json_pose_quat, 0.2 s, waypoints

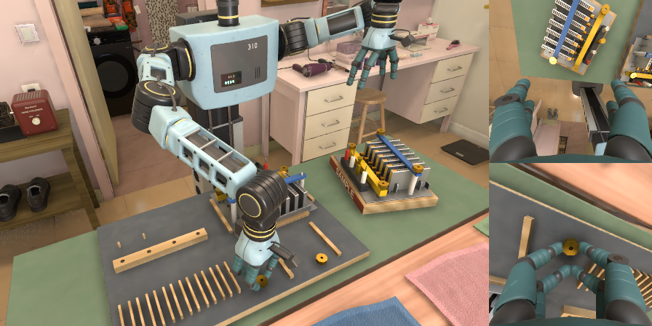R 601 -276 39, -8 -3 -100, 30 -95 1, 18, tips 19 -16 131, 19 18 131, -19 6 127, -19 -6 127. L 407 246 292, 0 0 -100, 0 -100 0, 112, tips 19 66 131, 19 -66 131, -19 -66 131, -19 66 131. Base. Camera 964 -510 607, -71 43 -56, 53 85 -3
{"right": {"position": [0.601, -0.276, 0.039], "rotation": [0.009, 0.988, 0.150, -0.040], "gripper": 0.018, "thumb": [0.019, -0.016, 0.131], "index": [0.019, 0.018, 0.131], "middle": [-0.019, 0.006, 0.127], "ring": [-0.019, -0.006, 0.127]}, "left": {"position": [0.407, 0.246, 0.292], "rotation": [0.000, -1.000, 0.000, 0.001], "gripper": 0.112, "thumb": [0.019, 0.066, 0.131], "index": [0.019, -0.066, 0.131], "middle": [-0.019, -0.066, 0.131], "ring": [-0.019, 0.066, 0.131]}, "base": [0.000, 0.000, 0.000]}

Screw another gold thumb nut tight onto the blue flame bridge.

{"right": {"position": [0.600, -0.275, 0.057], "rotation": [0.005, 0.987, 0.155, -0.041], "gripper": 0.003, "thumb": [0.019, -0.003, 0.126], "index": [0.019, -0.003, 0.122], "middle": [-0.019, -0.001, 0.124], "ring": [-0.019, 0.001, 0.124]}, "left": {"rotation": [0.000, -1.000, 0.000, 0.000]}}
